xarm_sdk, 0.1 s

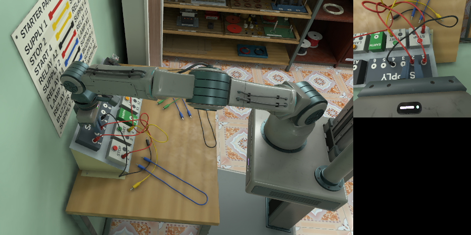R 694 160 962, -7 -2 -100, -14 99 -1, 10. Base. Camera 366 653 1692, 9 -63 -77, -98 -20 6
arm.set_servo_cartesian([693.8, 160.1, 962.3, -179.4, -4.3, -171.9])
arm.set_gripper_position(79)
base.move(0.0, 0.0, 0.0)

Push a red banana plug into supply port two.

arm.set_servo_cartesian([693.0, 163.3, 962.2, -179.3, -4.4, -171.9])
arm.set_gripper_position(0)
base.move(0.2, 0.0, 0.0)
